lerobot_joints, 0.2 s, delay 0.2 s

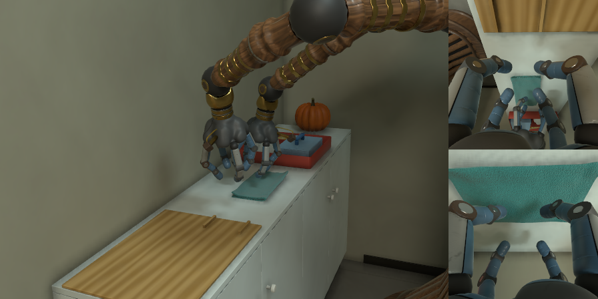R joints -67 92 125 88 93 42 111, 694 93 833, 25 0 -97, 68 72 17, 84, tips 0 -52 179, 52 0 179, 0 52 179, -52 0 179. L joints 63 93 -114 101 102 -57 -104, 647 357 913, 0 -26 -97, 70 69 -18, 60, tips 0 39 179, 40 0 179, 0 -40 179, -40 0 179. Torso joints 374. Base. Camera 56 1579 1391, 43 -85 -29, -90 -44 -4
{"right_j1.pos": -67.3, "right_j2.pos": 92.0, "right_j3.pos": 125.0, "right_j4.pos": 87.9, "right_j5.pos": 93.3, "right_j6.pos": 41.7, "right_j7.pos": 110.7, "right_grip.pos": 43, "right_thumb_x.pos": 0.0, "right_thumb_y.pos": -52.0, "right_thumb_z.pos": 178.7, "right_index_x.pos": 52.1, "right_index_y.pos": 0.0, "right_index_z.pos": 178.6, "right_middle_x.pos": 0.1, "right_middle_y.pos": 52.0, "right_middle_z.pos": 179.0, "right_ring_x.pos": -51.7, "right_ring_y.pos": -0.2, "right_ring_z.pos": 178.6, "left_j1.pos": 63.1, "left_j2.pos": 93.0, "left_j3.pos": -113.7, "left_j4.pos": 100.9, "left_j5.pos": 102.0, "left_j6.pos": -57.4, "left_j7.pos": -103.6, "left_grip.pos": 31, "left_thumb_x.pos": 0.0, "left_thumb_y.pos": 39.4, "left_thumb_z.pos": 178.9, "left_index_x.pos": 39.8, "left_index_y.pos": -0.2, "left_index_z.pos": 179.1, "left_middle_x.pos": -0.1, "left_middle_y.pos": -40.0, "left_middle_z.pos": 178.5, "left_ring_x.pos": -39.7, "left_ring_y.pos": 0.2, "left_ring_z.pos": 178.7, "t1.pos": 373.6, "forward.pos": 0.0, "left.pos": 0.0, "turn_left.pos": 0.0}

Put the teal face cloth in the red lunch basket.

{"right_j1.pos": -66.4, "right_j2.pos": 89.8, "right_j3.pos": 126.1, "right_j4.pos": 85.7, "right_j5.pos": 94.5, "right_j6.pos": 40.5, "right_j7.pos": 110.8, "right_grip.pos": 43, "right_thumb_x.pos": 0.0, "right_thumb_y.pos": -52.0, "right_thumb_z.pos": 178.6, "right_index_x.pos": 52.2, "right_index_y.pos": -0.1, "right_index_z.pos": 178.6, "right_middle_x.pos": 0.1, "right_middle_y.pos": 51.5, "right_middle_z.pos": 178.9, "right_ring_x.pos": -51.9, "right_ring_y.pos": -0.3, "right_ring_z.pos": 178.6, "left_j1.pos": 63.0, "left_j2.pos": 93.0, "left_j3.pos": -113.7, "left_j4.pos": 100.9, "left_j5.pos": 102.0, "left_j6.pos": -57.4, "left_j7.pos": -103.6, "left_grip.pos": 31, "left_thumb_x.pos": 0.0, "left_thumb_y.pos": 39.4, "left_thumb_z.pos": 179.0, "left_index_x.pos": 39.7, "left_index_y.pos": -0.2, "left_index_z.pos": 179.2, "left_middle_x.pos": 0.1, "left_middle_y.pos": -40.3, "left_middle_z.pos": 178.5, "left_ring_x.pos": -40.5, "left_ring_y.pos": 0.5, "left_ring_z.pos": 179.0, "t1.pos": 373.5, "forward.pos": 0.0, "left.pos": 0.0, "turn_left.pos": 0.0}
